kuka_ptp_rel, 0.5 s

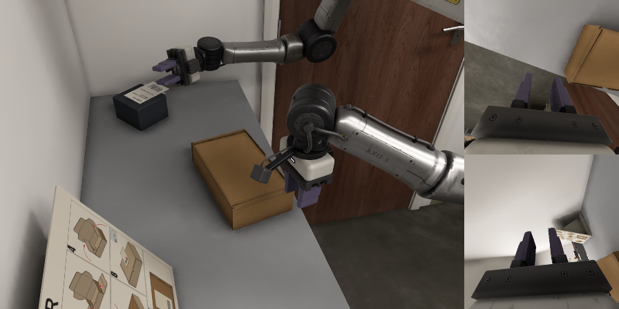R joints 9 13 2 86 95 -32 23, 604 -264 199, 88 48 1, -10 21 -97, 26. L joints 19 24 -26 109 32 -113 39, 448 216 162, 1 1 -100, 9 -100 0, 34. Torso joints 592. Base. Camera 743 689 686, -25 -74 -62, -94 33 -1

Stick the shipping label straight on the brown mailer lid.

R: PTP_REL {A1 -9.29, A2 -2.26, A3 13.62, A4 2.68, A5 4.61, A6 8.50, A7 -17.72}
L: PTP_REL {A1 0.03, A2 -0.05, A3 -0.01, A4 0.03, A5 0.00, A6 -0.05, A7 0.04}
